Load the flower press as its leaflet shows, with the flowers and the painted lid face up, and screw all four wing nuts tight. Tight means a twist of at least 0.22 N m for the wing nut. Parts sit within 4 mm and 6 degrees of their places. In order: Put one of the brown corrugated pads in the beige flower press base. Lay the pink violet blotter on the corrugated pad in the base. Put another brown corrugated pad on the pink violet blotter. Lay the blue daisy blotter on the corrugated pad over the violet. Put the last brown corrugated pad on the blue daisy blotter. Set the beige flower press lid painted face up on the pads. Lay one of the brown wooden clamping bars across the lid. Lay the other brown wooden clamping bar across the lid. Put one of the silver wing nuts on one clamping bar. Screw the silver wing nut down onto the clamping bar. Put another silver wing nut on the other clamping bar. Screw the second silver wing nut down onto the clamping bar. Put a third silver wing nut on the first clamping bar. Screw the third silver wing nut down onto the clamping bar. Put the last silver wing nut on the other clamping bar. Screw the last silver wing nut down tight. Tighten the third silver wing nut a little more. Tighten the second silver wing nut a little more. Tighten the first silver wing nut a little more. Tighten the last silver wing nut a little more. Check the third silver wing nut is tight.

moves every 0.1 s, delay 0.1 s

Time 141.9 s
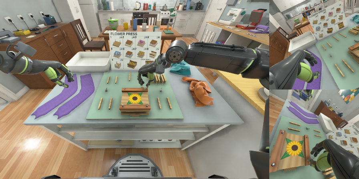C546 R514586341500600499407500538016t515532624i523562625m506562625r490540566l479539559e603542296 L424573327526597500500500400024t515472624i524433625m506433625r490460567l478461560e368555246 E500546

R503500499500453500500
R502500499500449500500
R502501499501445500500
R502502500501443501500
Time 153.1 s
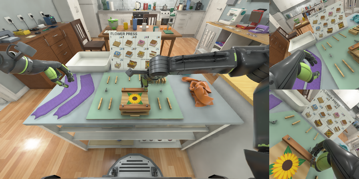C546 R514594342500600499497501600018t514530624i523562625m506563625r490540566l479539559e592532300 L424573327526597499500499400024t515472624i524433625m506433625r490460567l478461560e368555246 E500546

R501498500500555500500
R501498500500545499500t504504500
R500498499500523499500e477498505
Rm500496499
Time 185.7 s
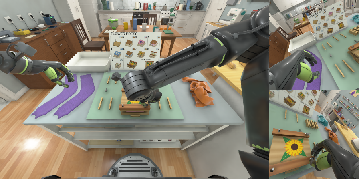C546 R514591313501600498544501590014t516533624i524562626m507561624r490540566l478539559e578516299 L424573327526597500500500400024t515472624i524433625m506433625r490460567l478461560e368555247 E500546

R502489497500444501500e561520483
R501493498500445501500e558525480
R501496498501449501500e550527480
R502498498501454501500e540525481
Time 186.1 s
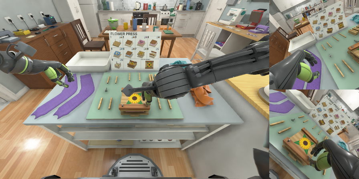C546 R514587312501600498464502593016t515532624i524562626m507562625r490540566l478539559e601526291 L424573327526597500500500400024t515472624i524433625m506433625r490460567l478461560e367555247 E500546

R502499498500456501500
R502499499499458501500
R502499499499459502500
R502500500499459502500e506531504
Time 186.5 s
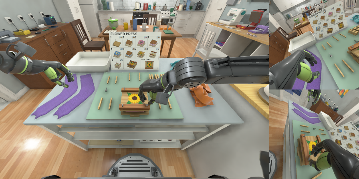C546 R514586311501600499415502553016t515532624i524562626m507562625r490540566l478539559e611535287 L424573327526597500500500400024t515472624i524433625m506433625r490460567l478461560e367555247 E500546

R502500500500457501500e500544513
R503500500500455500500e490544519
R503500500500451500500
R502500500500446501500
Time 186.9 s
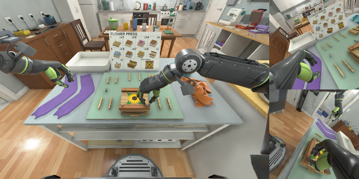C546 R515586311500600499400500499016t515532624i524562626m507562625r490540566l478539559e610548291 L424573327526597500500500400024t515472624i524433625m506433625r490460567l478461560e367555246 E500546

R501500500500442501500
R501501502500441501500e457505528
R501503502500445500500
R501506501501450500500
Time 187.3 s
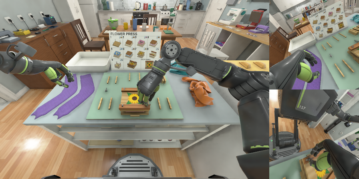C546 R515586312499600498441498419016t515532624i524562626m507562625r490540566l478539559e591555305 L424573327526597500500500400024t515472624i524433625m506433625r490460567l478461560e368555246 E500546

R501511500501472499500
R502515499501505498500
R502515498500532498500
R502508497500549499500
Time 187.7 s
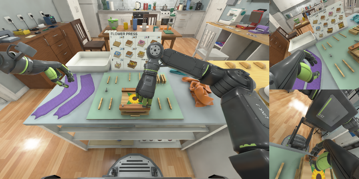C546 R516591312500600499465498406016t515532624i524562626m507562625r490540566l478539559e587558307 L424573327526597499500499400024t515472624i524433625m506433625r490460567l478461560e368555246 E500546

R501501496501557500500
R500499497501559500500
R499499499501557500500e535487474
R498499500500551500500
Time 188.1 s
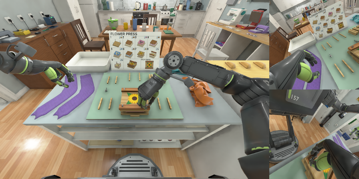C546 R515593311500600498405500468017t515531624i524562626m507564626r490540566l478539559e607557294 L424573327526597500500500400024t515472624i524433625m506433625r490460567l478461560e367555246 E500546

R499498500500548500500m499498499
R499498500501545500500
R499499500501543500500
R499499500500543500500e496480503
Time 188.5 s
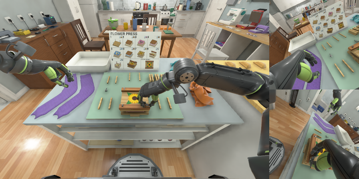C546 R514593311501600498407501536017t514530625i524562626m506563625r490540566l478539559e612551290 L424573327526597500500500400024t515472624i524433625m506433625r490460567l478461560e368555247 E500546

R499499500500544500500
R499499500500545500500
R499499501500549500500
R500499501500553499500t502502500m500498500e451481530
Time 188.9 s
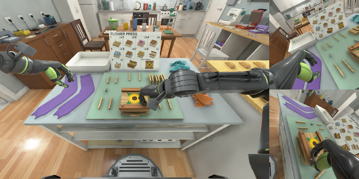C546 R514594312500600498449502586017t514531625i524562626m506563625r490540566l478539559e602544297 L424573327526597500500500400024t515472624i524433625m506433625r490460567l478461560e367555246 E500546

R500499501500557499500m500497499
R499499501500559498500e436463522
R500499501500559498500t503502499e435441506
R501498501500560498500e438440495
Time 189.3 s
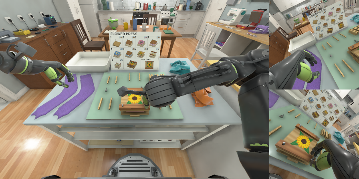C546 R514594312499600498519502598016t514531625i524562626m506562625r490540566l478539559e584536305 L424573327526597499500499400024t515472624i524433625m506433625r490460567l478461560e368555246 E500546

R502495500500539499500e462462492
R501489499500494500500e499473486
R501486499499458500500m500499500
R501485497500444500500m500501500
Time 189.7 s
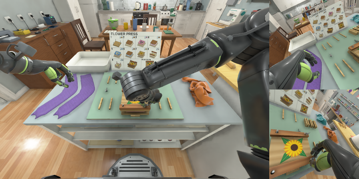C546 R515591313500600499552501585015t516532624i524562626m506561625r490540566l478539559e576516300 L424573327526597500500500400024t515472624i524433625m506433625r490460567l478461560e368555247 E500546

R501488497500442501500t499500501
R501492497500443501500
R501495497500446501500
R501498498500451501500t499499500
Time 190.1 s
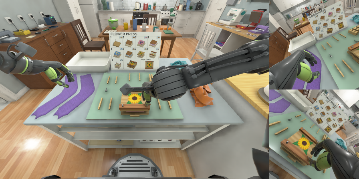C546 R514587312501600498471502596015t516532625i524562626m506562625r490540566l478539559e600525292 L424573327526597500500500400024t515472624i524433625m506433625r490460567l478461560e368555246 E500546

R502498498500455501500
R502499499500457501500
R502499499499458501500
R502499500499460501500e508526501
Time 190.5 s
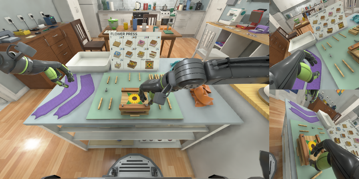C546 R514587311501600499422502563016t515531625i524562626m506562625r490540566l478539559e609532287 L424573327526597500500500400024t515472624i524433625m506433625r490460567l478461560e367555246 E500546

R502500500499458501500e502539510
R502500500500455501500e493544517
R503500500500452501500
R503500500500447501500
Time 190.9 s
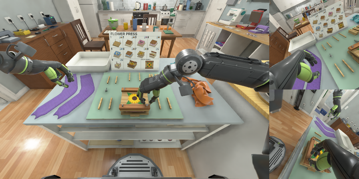C546 R514586311501600499400501504016t515531625i524562626m506562625r490540566l478539559e610547291 L424573327526597500500500400024t515472624i524433625m506433625r490460567l478461560e367555246 E500546

R502500500500443501500
R501501501500442501500
R501503502500443500500
R501505501500448500500e457503523
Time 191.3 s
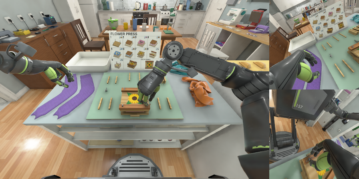C546 R515586312499600499428498430016t515531625i524562626m506562625r490540566l478539559e597555301 L424573327526597500500500400024t515472624i524433625m506433625r490460567l478461560e368555246 E500546

R501508500500463500500e470501514
R501514499501494499500e495504502
R502516499501525498500e520508491
R502510497501545499500e536508482
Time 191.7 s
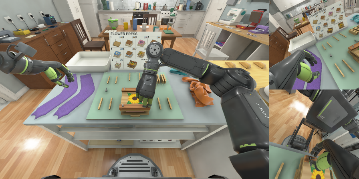C546 R515590312499600498469498405016t515531625i524562626m506562625r490540566l478539559e587557307 L424573327526597499500499400024t515472624i524433625m506433625r490460567l478461560e368555246 E500546

R501503496501555499500
R500499497500559499500m500500501
R499499499500559500500
R499499500501554500500t501501500
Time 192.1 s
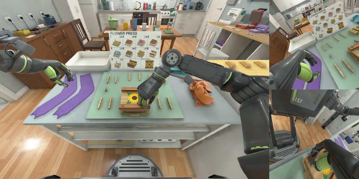C546 R515592311501600498412500452017t514530625i524562626m506563625r490540566l478539559e602557298 L424572327526597500500500400024t515472624i524433625m506433625r490460567l478461560e368555247 E500546

R499498500501549500500e520484482
R499499500501545500500m500498499
R499499500501543501500
R499499500500543501500t501502499m500497499e496484501
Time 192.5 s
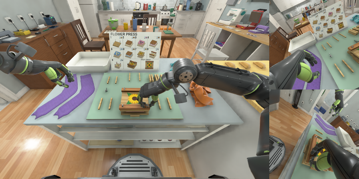C546 R514594311501600498403501524018t514530625i524562626m506564626r490540566l478539559e611553290 L424573327526597500500500400024t515472624i524433625m506433625r490460567l478461560e367555246 E500546

R499499500500544500500
R499499500500545499500t502502499e479481517
R499499501500547500500
R499499501500552499500m499498499
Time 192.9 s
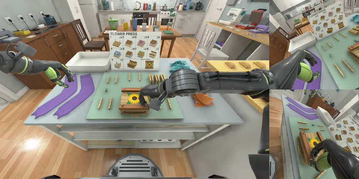C546 R514594312500600498444502583017t514531624i524562626m507563626r490540566l478539559e604544296 L424573327526597500500500400024t515472624i524433625m506433625r490460567l478461560e367555247 E500546

R500499501500556499500e444482531
R500499501500558499500t502503500e438469524
R500498501500559498500m500498499e435448511
R500498501500560498500e436439498
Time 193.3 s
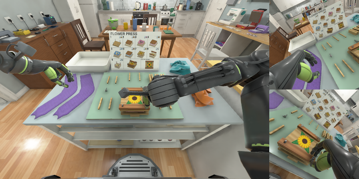C546 R514594312499600498523502597016t514531624i524562626m506562625r490540566l478539559e579530305 L424573327526597500500500400024t515472624i524433625m506433625r490460567l478461560e368555246 E500546

R501498501500554498500e449460496
R502498500500533499500
Rt503502500
R502499499499502500500
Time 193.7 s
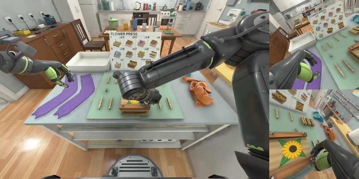C546 R515594313500600499575500566015t514532624i524562626m506562625r490540566l478539559e567521304 L424573327526597500500500400024t515472624i524433625m506433625r490460567l478461560e368555247 E500546

R501499499
Rt502502499m500500499
hold
Rm501500500
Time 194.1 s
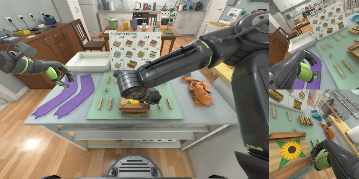C546 R515594313500600498576501565015t515532624i524562626m506562625r490540566l478539559e567521304 L424573327526597500500500400024t515472624i524433625m506433625r490460567l478461560e368555247 E500546

R501498499500495500500
R500492499500475500500m500500501e513483489
R499487499500455501500e531480482
R500485497500445501500e549497484
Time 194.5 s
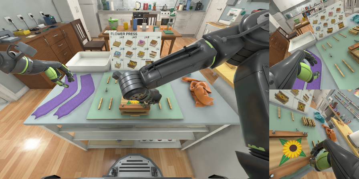C546 R514592313501600498557501582015t517532624i524562626m507562625r490540566l478539559e573516300 L424573327526597499500499400024t515472624i524433625m506433625r490460567l478461560e368555246 E500546

R501487497500443501500t499499500e560514485
R502491497500443501500
R501494498500445501500t498499501
R501496498500449501500
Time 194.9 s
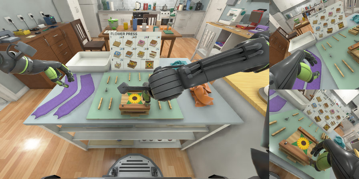C546 R514587312501600498477502597015t516532624i524562626m506562625r490540566l478539559e598524293 L424573327526597500500500400024t515472624i524433625m506433625r490460567l478461560e368555247 E500546

R501498498500454502500e538524481
R502499498500457502500
R502499499500459501500
R502499500500460501500
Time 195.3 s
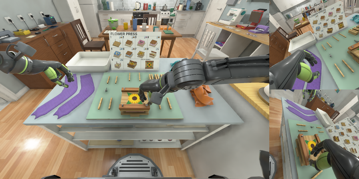C546 R514587311501600499420502560016t515532625i524562626m506562625r490540566l478539559e610533287 L424573327526597500500500400024t515472624i524433625m506433625r490460567l478461560e368555247 E500546

R502500500499459501500e504537508
R503500500499456501500e497550516
R503500500499453501500
R503500500500448501500
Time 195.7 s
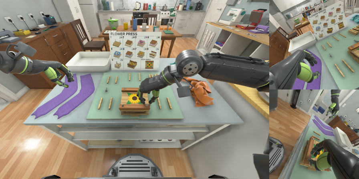C546 R515586311500600498400500502015t515532625i524562626m506562625r490540566l478539559e609549292 L424573327526597500500500400024t515472624i524433625m506433625r490460567l478461560e367555246 E500546

R502500500500444501500
R501501501500442500500
R501502502501443500500
R501504501501447500500e457503523
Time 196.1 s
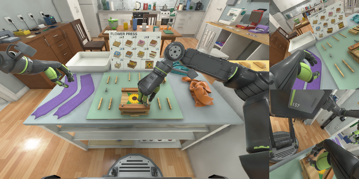C546 R515586312500600499431499427015t515532625i524562626m506562625r490540566l478539559e593555304 L424573327526597500500500400024t515472624i524433625m506433625r490460567l478461560e368555246 E500546

R501507500500456500500e464502518
R501512500500485499500e487503506
R502517499501516499500
R503512497501540499500
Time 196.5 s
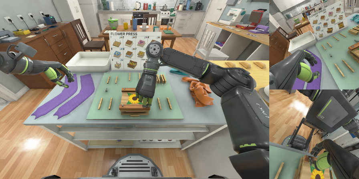C546 R515591312500600499466499406015t515532625i524562626m506562625r490540566l478539559e589557306 L424573327526597499500499400024t515472624i524433625m506433625r490460567l478461560e368555246 E500546

R502504496500553499500
R500500497500559499500
R498499498501559500500
R498499499501555500500
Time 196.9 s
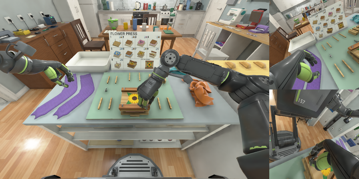C546 R515593311501600498415500447016t515531625i524562626m507563626r490540566l478539559e601558299 L424573327526597500500500400024t515472624i524433625m506433625r490460567l478461560e367555246 E500546

R499499500501550501500
R499499500501546501500t501500499
R499499500500544500500e507483493
R499498500500543500500
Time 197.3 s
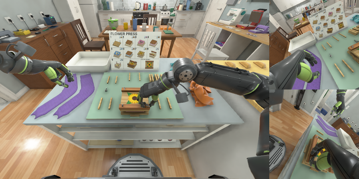C546 R514594311501600499402501520017t515531625i524562626m507563626r490540566l478539559e611553290 L424573327526597500500500400024t515472624i524433625m506433625r490460567l478461560e368555247 E500546

R499499500500543500500m499499499e490481507
R499499501500545500500t501502500m499498499
R499499501501547500500
R499499501501550500500e459484528
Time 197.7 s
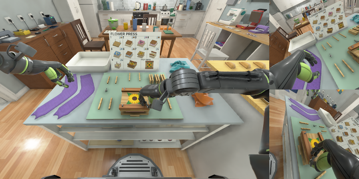C546 R514594312501600498441502581017t514530624i524562626m506563625r490540566l478539559e604545296 L424573327526597500500500400024t515472624i524433625m506433625r490460567l478461560e368555246 E500546

R500499502500554499500
R500499502500558499500e438475527
R500499501500559499500t502502500e436455515
R500499501500559499500t503503499m501498499e436440500
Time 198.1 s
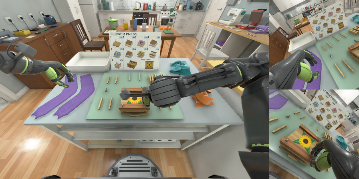C546 R514594312500600498507502600017t514530624i524562626m506563625r490540566l478539559e588538304 L424573327526597500500500400024t515472624i524433625m506433625r490460567l478461560e368555246 E500546

R502498501500558499500e444453495
R502498500500541499500
R501498500499517499500t503502500m500499500
R501500500499504500500t503502500
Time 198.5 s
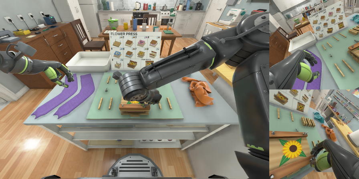C546 R515594313500600500574500567016t514531624i524562626m507562625r490540566l478539559e567521304 L424573327526597500500500400024t515472624i524433625m506433625r490460567l478461560e368555247 E500546

hold
Rm499500500
R501499499499499500500
R500494499499481500500e510488492
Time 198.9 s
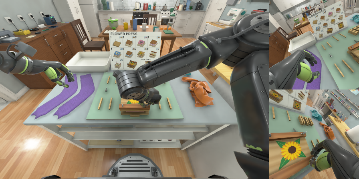C546 R514594313500600499576500565016t515531624i524562626m507562625r490540566l478539559e566521305 L424573327526597500500500400024t515472624i524433625m506433625r490460567l478461560e368555247 E500546

R500488499500459501500e527480483
R501485498500446501500e546492483
R501486497500443501500t500501500e558510485
R501490497500443501500t498499500m501501500e562519483
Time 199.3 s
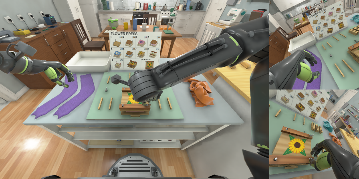C546 R514590313501600498535502594014t517533624i524562626m506562625r490540566l478539559e578516299 L424573327526597500500500400024t515472624i524433625m506433625r490460567l478461560e368555247 E500546

R501494497500444501500e560525480
R502496498500448501500e552525478
R502497498500453501500
R502499498500456501500t500499500
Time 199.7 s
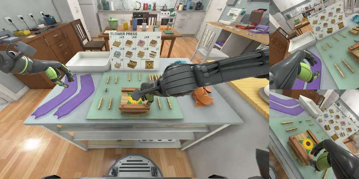C546 R514587312501600498448502585016t515532624i524562626m507563625r490540566l478539559e605528289 L424573327526597500500500400024t515472624i524433625m506433625r490460567l478461560e367555246 E500546

R502499499500458502500
R502499500499459502500
R502499500500459501500e505531505
R502500500500457501500e498544514
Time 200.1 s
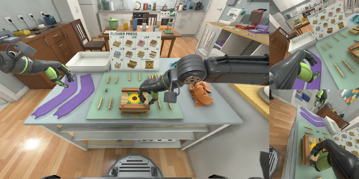C546 R514586311500600498407501538016t515531624i524562626m507563625r490540566l478539559e611539288 L424573327526597500500500400024t515472624i524433625m506433625r490460567l478461560e367555247 E500546

R503501500500455500500e490544519
R503500500500450500500
R502500500500445501500
R501500500500442501500e463510528 Le500501500
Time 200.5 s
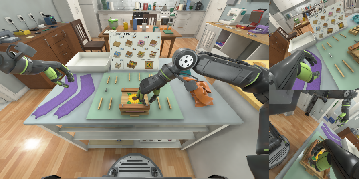C546 R515587311500600499405500469017t515531624i524562626m507563625r490540566l478539559e604553297 L424573327526597500500500400024t515472624i524433625m506433625r490460567l478461560e367555246 E500546

R501501502500442500500
R501503502500445500500
R501507501500451500500e458503519
R502511500501475499500
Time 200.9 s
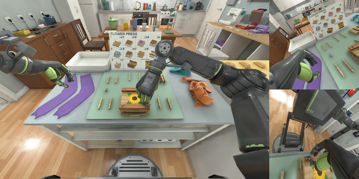C546 R515588312499600498459498409017t515531624i524562626m507563625r490540566l478539559e587556307 L424573327526597500500499400024t515472624i524433625m506433625r490460567l478461560e368555246 E500546

R502515499501508499500
R502514497501535499500
R502507496500550499500
R500501497500557499500
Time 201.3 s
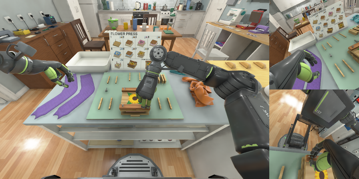C546 R516593312500600499450499414017t515531624i524562626m507563625r490540566l478539559e591558305 L424573327526597500500500400024t515472624i524433625m506433625r490460567l478461560e368555246 E500546

R499499498500559499500
R499499499501556500500m499498500
R499499499501551500500t500501500e526486478
R499499500501547500500
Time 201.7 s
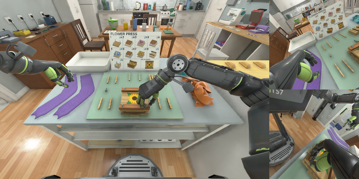C546 R515594311501600498401501489017t515530624i524562626m507564625r490540566l478539559e610555292 L424573327526597500500500400024t515472624i524433625m506433625r490460567l478461560e368555247 E500546

R499499501501545500500
R499499501500543501500m500498500e501483497
R499499501500543501500
R500499501500544500500m500498499e483484512
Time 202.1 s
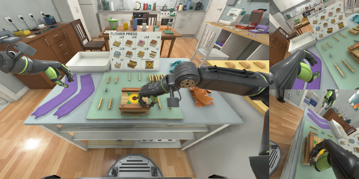C546 R514594311500600498415501552017t515530624i524562626m506563626r490540566l478539559e611549291 L424573327526597500500500400024t515472624i524433625m506433625r490460567l478461560e368555247 E500546

R500499501500546499500t501502500
R499499501500549499500m499498499
R499499501500554500500t501503500e451481530
R500499502500557500500
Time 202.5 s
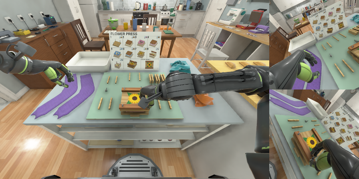C546 R514594312501600498459502591018t514530625i524562626m506563626r490540566l478539559e602544298 L424573327526597500500500400024t515472624i524433625m506433625r490460567l478461560e368555247 E500546

R500499501500558499500t503504500e437463520
R500500501500559498500m500498499e434442506
R501499501500560498500t504504499e439444496
R502499500500547499500t506505499
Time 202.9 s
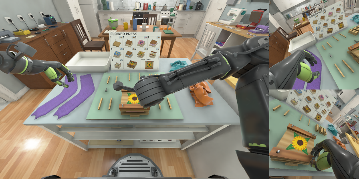C546 R514594313500600499552501586018t511529625i524562626m506564626r490540566l478539559e570523305 L424573327526597500500500400024t515472624i524433625m506433625r490460567l478461560e368555246 E500546

R501499500500524500500t507505499
Rt508505499m500495498
Rt509505499m500494498
Rt509505499
